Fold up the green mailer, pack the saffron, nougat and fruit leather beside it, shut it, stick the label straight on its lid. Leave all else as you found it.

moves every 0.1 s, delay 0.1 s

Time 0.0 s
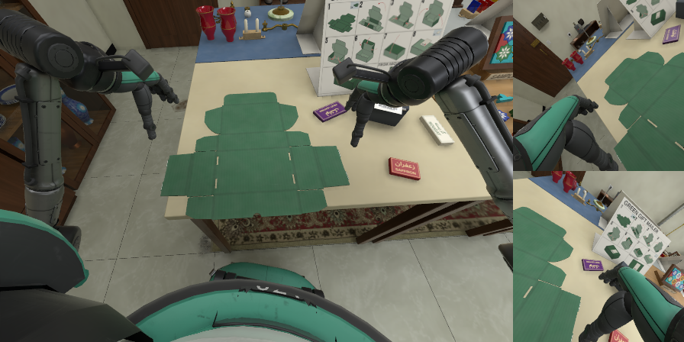C558 R553582333500600500519499598096t515488623i521606624m504606625r487607622l472604602e598575252 L441576336500600501482501402096t515512623i521394624m504394625r487393622l472396602e401587264 E510551

hold
E491495
E471483
E451472
E447469
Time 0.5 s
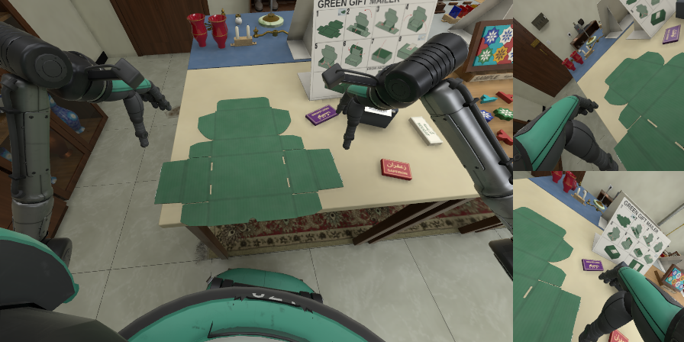C555 R543583337500600500510499600096t515488623i521606624m504606625r487607622l472604602e596576261 L432577330500600501491501400096t515512623i521394624m504394625r487393622l472396602e399588254 E505547

E462478
hold
hold
hold
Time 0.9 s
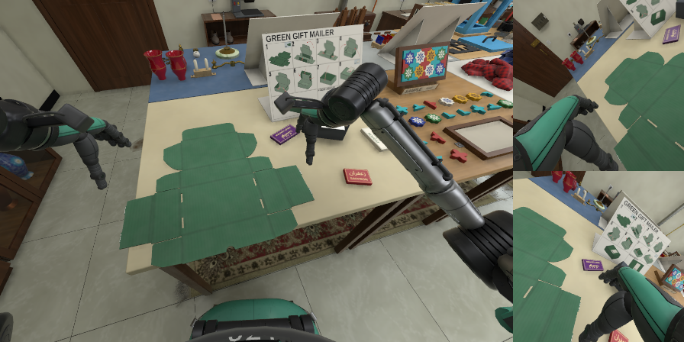C551 R529585342500600500497500600096t515488623i521606624m504606625r487607622l472604602e591577272 L419578320500600501504501400096t515512623i521394624m504394625r487393622l472396602e396589240 E497543

hold
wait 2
B499500502
B494498512
B486494530
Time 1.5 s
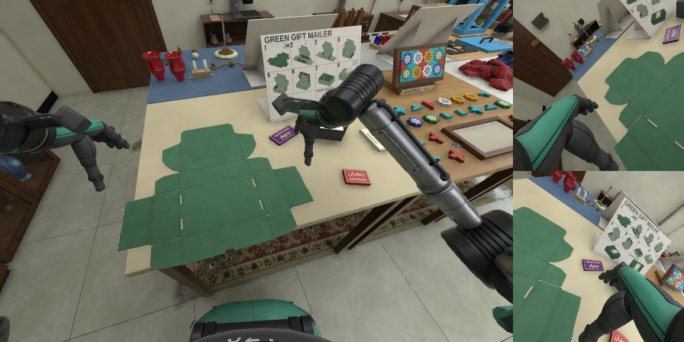C551 R529585341500600500497500600096t515488623i521606624m504606625r487607622l472604602e591577272 L419578320500600500504500400096t515512623i521394624m504394625r487393622l472396602e396589239 E497543

B479491546
B474489555
B474489556
B478491548
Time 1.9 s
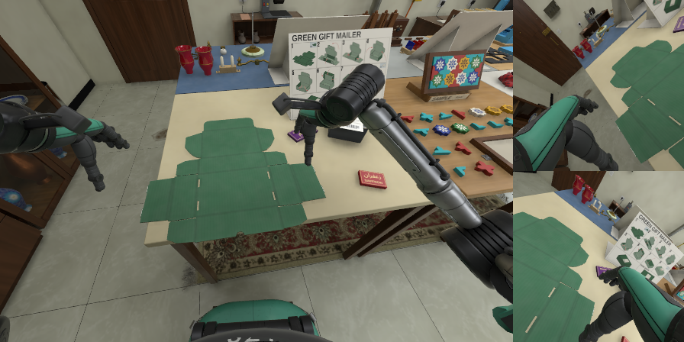C551 R529585342500600501497499600096t515488623i521606624m504606625r487607622l472604602e591578273 L419578320500600501504501400096t515512623i521394624m504394625r487393622l472396602e396589244 E497543

B485494533
B493497515
hold
hold
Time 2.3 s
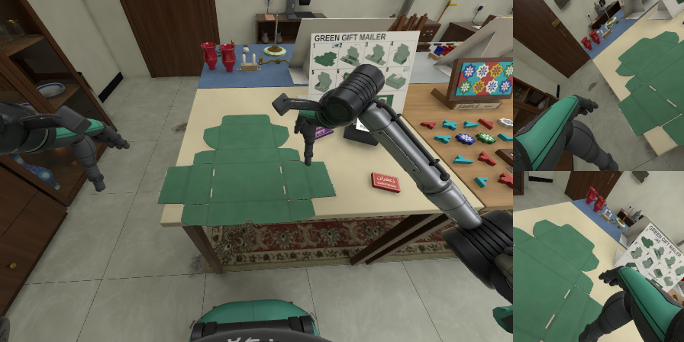C551 R529585342500600501497499600096t515488623i521606624m504606625r487607622l472604602e591577273 L419578320500600501504501400096t515512623i521394624m504394625r487393622l472396602e396589240 E497543

hold
hold
hold
hold
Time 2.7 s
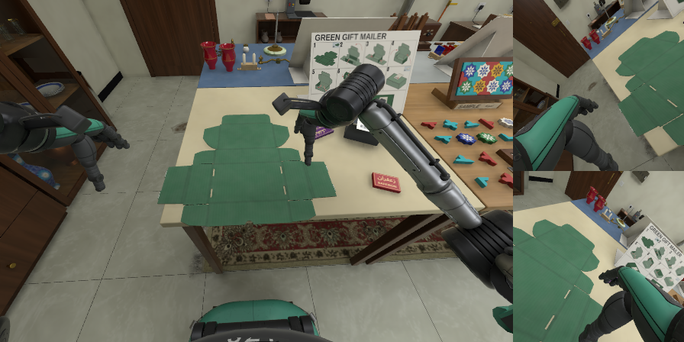C551 R529585342500600501497499600096t515488623i521606624m504606625r487607622l472604602e591577273 L419578320500600501504501400096t515512623i521394624m504394625r487393622l472396602e396589241 E497543

hold
R500500500t501500500i500501500 L500500500
Rt520512503i501507497m500504500r500501500
Rt550542495i502517492m500514497r499509497l499502499
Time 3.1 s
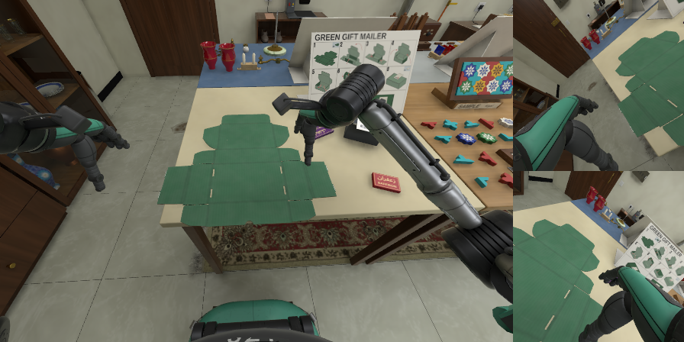C551 R529585342500600500497500600096t529495625i522609623m504609625r487608621l472604602e591577273 L419578320500600501504501400096t515512623i521394624m504394625r487393622l472396602e396589240 E497543

Rt557571477i504531479m500534488r498516493l495508495
Rt531586458i504529478m500533485r496529483l491514489
Rt492575457m501526483l491514487
Rt479545472i502509491m501514488r497518485
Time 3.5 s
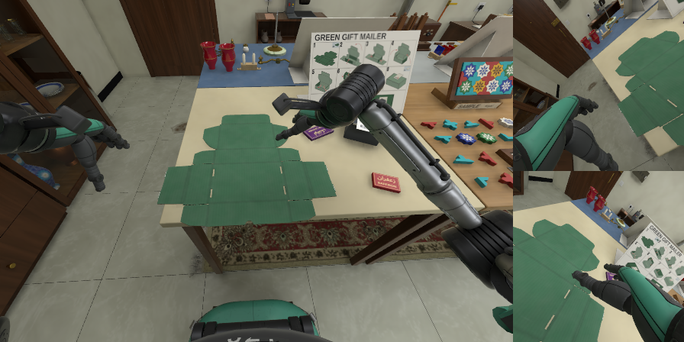C551 R529585341500600500497500600035t570593580i525637604m504648607r483638605l463618591e591577272 L419578320500600501504501400096t515512623i521394624m504394625r487393622l472396602e396589240 E497543

Rt483518489l497504495
Rt494502501i501500500m500491507r499502498
Rt495492511i502489509m500441523r502469519l500491507
Rt489485516i502478516m500399497r505416513l507452515
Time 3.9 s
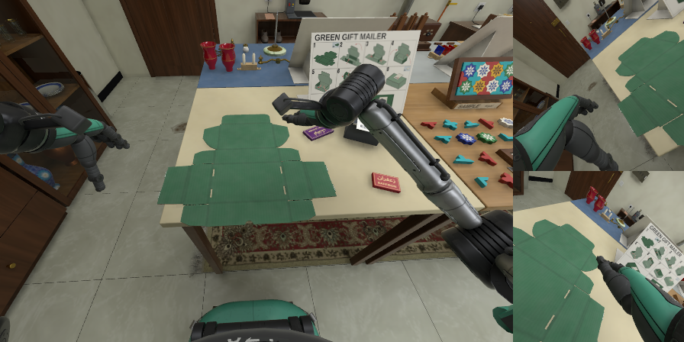C551 R529585342500600500497500600018t557599580i527635607m505630619r483634607l462616593e591577272 L419578320500600501504501400096t515512623i521394624m504394625r487393622l472396602e396589240 E497543

Rt480481515i503480512m501409453r507401469l515423489
Rt479485508i501485507m504454441r506435442l514435457
Rt487492502i501494502m501490467l513473454
Ri500499499l504497477
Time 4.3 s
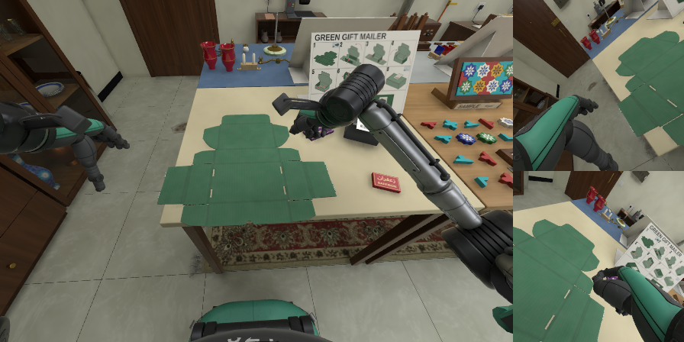C551 R529585341500600500497500600000t533580594i528607624m506540568r490537564l478537561e591577273 L419578320500600501504501400096t515512623i521394624m504394625r487393622l472396602e396589240 E497543

Rt499498502m500500495r500500494l501500494
Rt500499500i500503498r500501495l500501495
Rt500499500i501503498r500501497 L502501501501501500500
Ri501504497 L505503504502503500500
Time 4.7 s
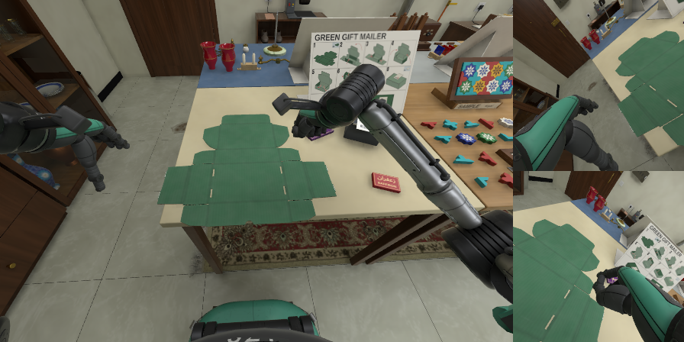C551 R529585342500600500497500600000t533578595i528606624m506540564r491537559l478538555e591577272 L420579320500600502503502400096t515512623i521394624m504394625r487393622l472396602e397589240 E497543

Ri501504497 L510506507503506500500
Ri500504497 L516509511504508501500e499501496
Ri500504497 L523512513506511501500e498500493
L528514514508513500500e500502491
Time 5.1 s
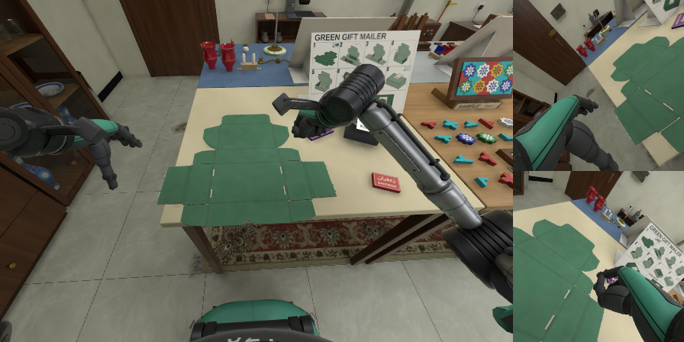C551 R529585342500600500497500600000t533578595i528606624m506540564r491537559l478538554e591577272 L426582325500600507492507401096t515512623i521394624m504394625r487393622l472396602e397590239 E497543

L534517514510516499500e502504489
L541520512512518498500e502504487
L547521510513519497500e502504485
L551522505514519496500e502504484
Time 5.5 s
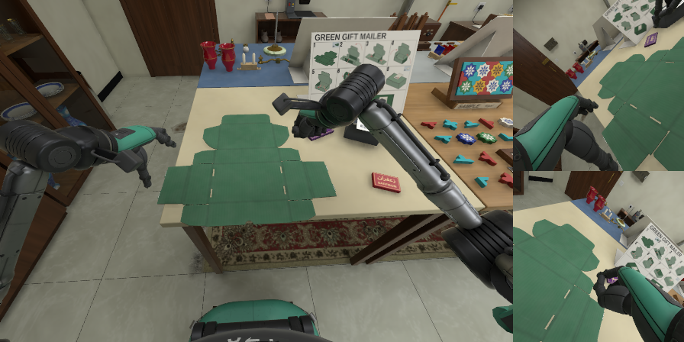C551 R529585341500600500497500600000t533578594i528606624m506540564r491537559l478538554e591577272 L446592331507597524465525410096t515512623i521394624m504394625r487393622l472396602e397591234 E497543

L555522500515519494500e502503482
L558521493516519493500e502503481
L559518487517519491500e502502480
L558515480517518489500e502502480
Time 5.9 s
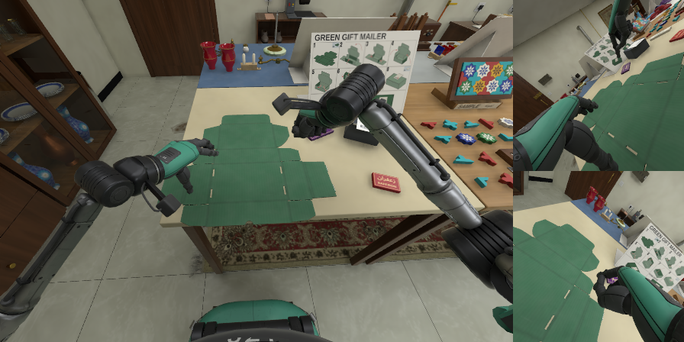C551 R529585342500600500497500600000t533578594i528606624m506540564r491537559l478538554e591577272 L471600328525588541446548431096t515512623i521394624m504394625r487393622l472396602e398592227 E497543

L555511474516515488500e502501480
L552508469516513486500
L547504465515511485500
L540500463514509485500
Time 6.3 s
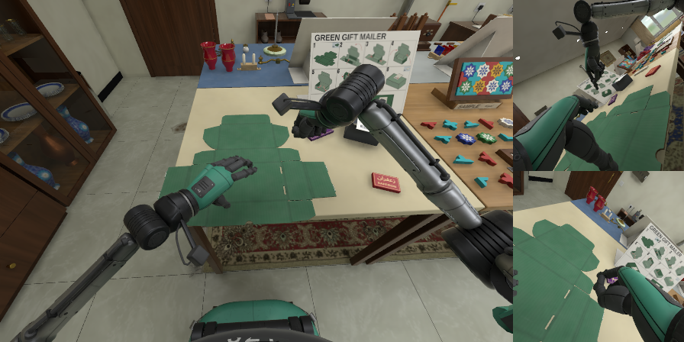C551 R529585342500600500497500600000t533578594i528606624m506540564r491537559l478538554e591577273 L493602314549570552447572454096t515512623i521394624m504394625r487393622l472396602e399593219 E497543

L534496463513506485500
L528495465511504486500
L522493467509503487500
L516492470507502488500
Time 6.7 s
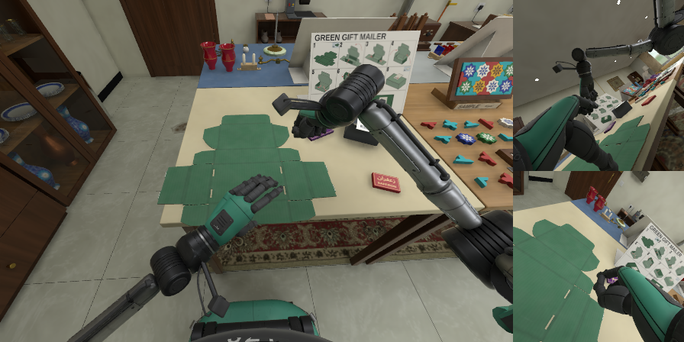C551 R529585342500600500497500600000t533578594i528606624m506540564r491537559l478538554e591577273 L504600301562552558459585468096t515512623i521394624m504394625r487393622l472396602e400592212 E497543

L512493475506501490500
L508494480505500492500e499498495
L505495485503499494500e498498497
L503496490502500496500e499499499
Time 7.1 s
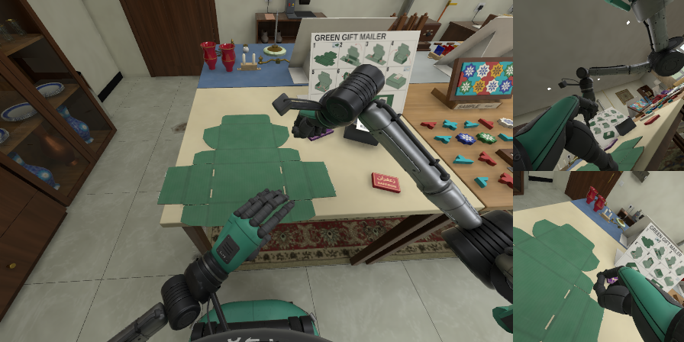C551 R529585342500600500497500600000t533578594i528606624m506540564r491537559l478538554e591577273 L508597292568540562470592474096t515512623i521394624m504394625r487393622l472396602e399591209 E497543

L502498495501500498500
L500500499500500499500
hold
hold
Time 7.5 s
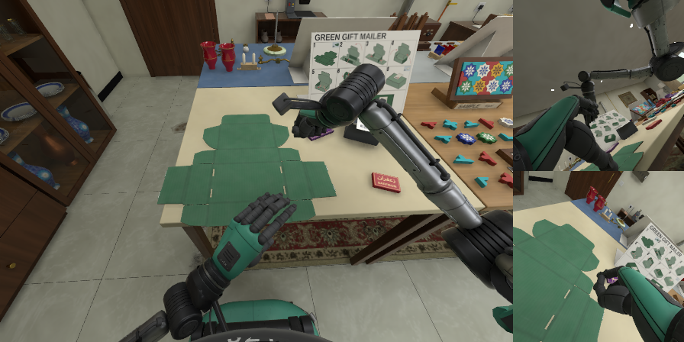C551 R529585341500600500497500600000t533578594i528606624m506540564r491537559l478538554e591577273 L508596291569537562472593475096t515512623i521394624m504394625r487393622l472396602e400591208 E497543

hold
R500502504501493501500
R500504509502485501500
R501505511502482501500
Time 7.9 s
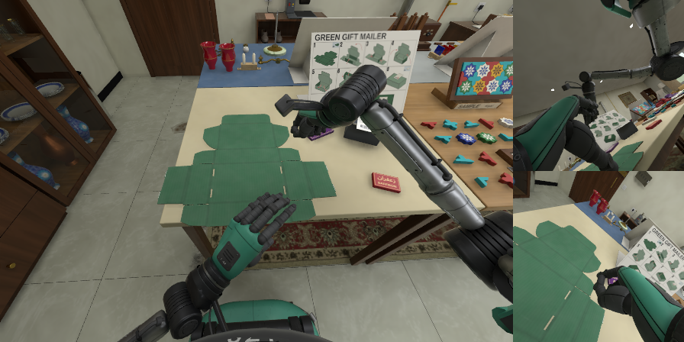C551 R529586343500600502486498599000t533578594i528606624m506540564r491537559l478538554e592577271 L508596291569538562472593475096t515512623i521394624m504394625r487393622l472396602e400591208 E497543

R501505511502482502500
R500505511502482502500
R500505511502482502500
R500505511502482502500
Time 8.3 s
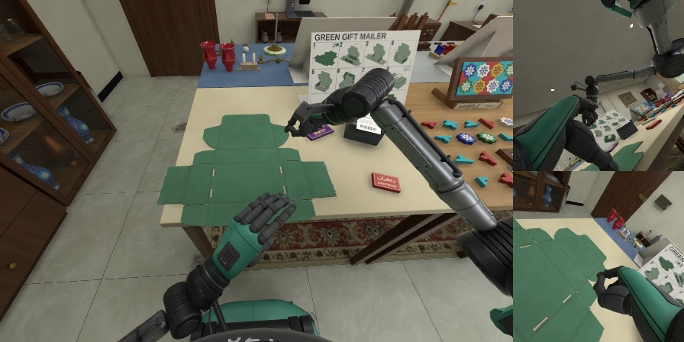C551 R529588349497600504457495590000t533578594i528606624m506540564r491537559l478538554e595576270 L508596291569538562472593475096t515512623i521394624m504394625r487393622l472396602e400591208 E497543

R500506511502482502500
R501505511502482502500
R501505510502482502500
R500505510502482502500
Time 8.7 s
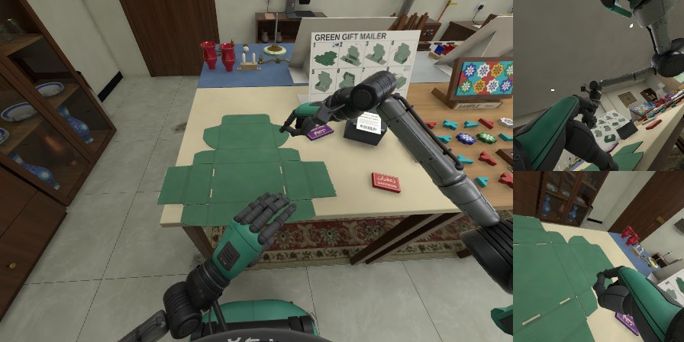C551 R529591353494600505437492577000t533578594i528606624m506540564r491537559l478538554e595575270 L508596291569538562472593475096t515512623i521394624m504394625r487393622l472396602e399591208 E497543

R500505511502482502500
R500505511502482501500
R500506511502482501500
R500506511502482502500
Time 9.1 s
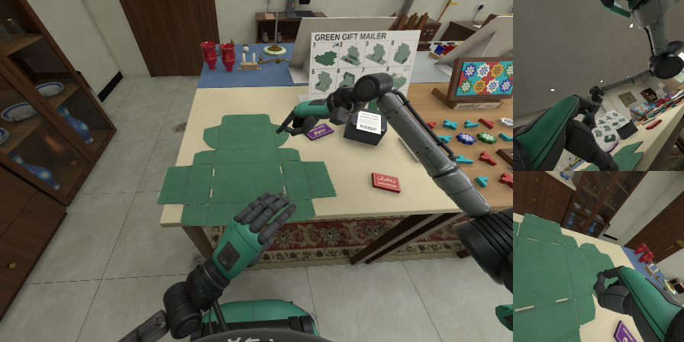C551 R529593358490599505417489554000t533578594i528606624m506540564r491537559l478538554e592574274 L508596291569538562472593475096t515512623i521394624m504394625r487393622l472396602e400591208 E497543

R500506511502482502500
R500505511502482501500
R500505510502483501500
R500503506501490501500
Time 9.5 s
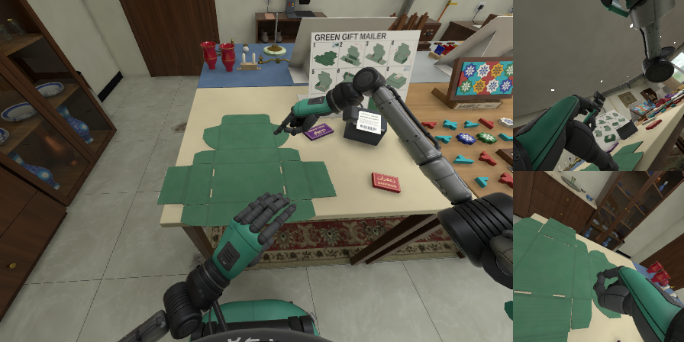C551 R529596363487599504406486531000t533578594i528606624m506540564r491537559l478538554e587572280 L508596291569538562472593475096t515512623i521394624m504394625r487393622l472396602e400591208 E497543

hold
hold
hold
R493515502500498499500 L501515503t500498501i500502501m500503500r500503500l500502501
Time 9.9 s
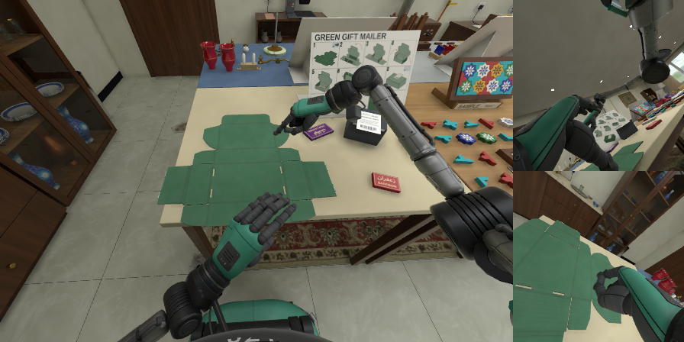C551 R529596363486599504406486530000t533578594i528606624m506540564r491537559l478538554e586572281 L508596291569538562472593475096t515512623i521394624m504394625r487393622l472396602e399591208 E497543

R485531504500497498500 L501530507t500492501i500508501m500508500r500508500l500506503
R481537505499496498500 L501536509t500489501i500511501m500512500r500512500l500508504
R482535505499496498500 L500536509t500488500i500512500m500512500r500512500
R486530504500497498500 L501536509t500488500i500511500m500512500r500512500l501505502
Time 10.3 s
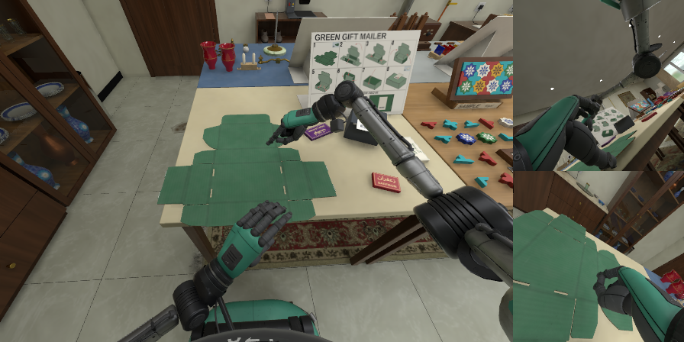C551 R522610365489599502404489525000t533578594i528606624m506540564r491537559l478538554e579575283 L508610294569537563473593475079t515500624i521407625m504406625r488406622l472403606e401593214 E497543

R490525502 L501534510t500488500i500512500m500512500r500512500l501507503
R495518501 L500521514t500486500i500512500m500512500r500512500l500512503
R498514500 L499507520t500488500i500511500m500512500r500512500l500515502
R500512500 L499501522t500490500i500512500m500512500r500512500l500512500
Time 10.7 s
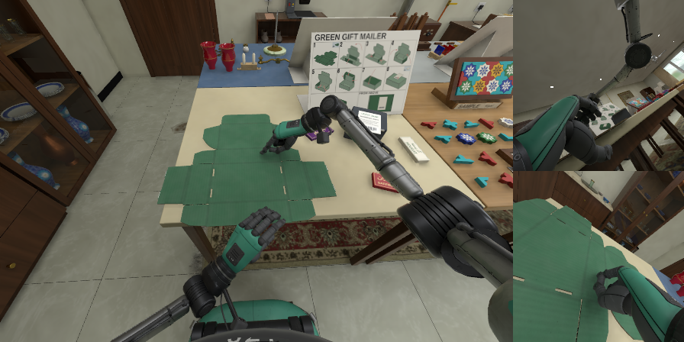C551 R519619366490599502404489524000t533578594i528607624m506540564r491537559l478538554e575577283 L508619302569537563473593475044t515483624i521424626m504424625r488423622l473420610e404596220 E497543

R500511500500499500500i501504497 L499500521t500492500i500505500m500505500r500505500l500509499
Ri500503497 L499499514t500498500i500504500m500504500r500504500l500503500
R500508499 Lt500498500i500502500l500504500
Ri500501497 Lt499497499i500504499
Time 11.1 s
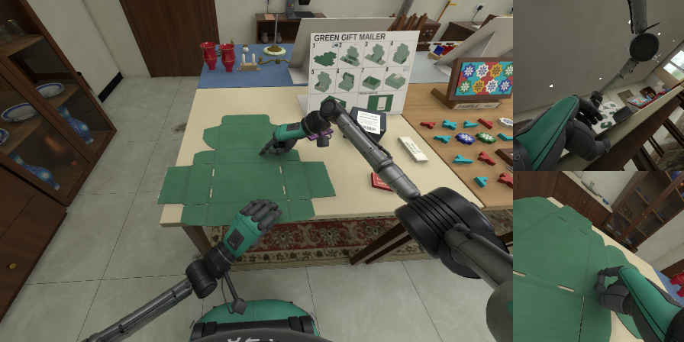C551 R519620366488599503404488523000t533578594i528611621m506540564r491537559l478538554e574577283 L508619307569537562472593475034t517478624i521429626m504429625r488429622l473425609e405597225 E497543

Lt500487497i500508498m500504499l500502500
R499505500i501501499 L500498501t500479494i500511497m500506498
Ri501503499 L500490501t500482495
L500481501t497509502i500493502m500497501
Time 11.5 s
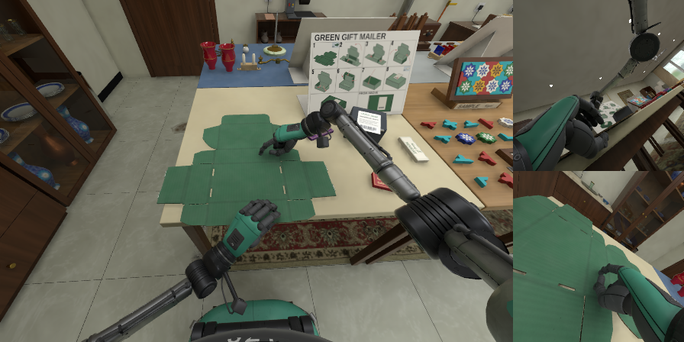C551 R519621366488599503404488523000t533578594i529614618m506540564r491537559l478538554e574577283 L508618307569538562472593475010t518462620i521440623m504435624r488429622l472427609e404597224 E497543

Ri501500500 L499477504t496517505
R499503499 L499476508t496519504
Ri500498501 L499468512t498510501
Ri500497502 L499460514
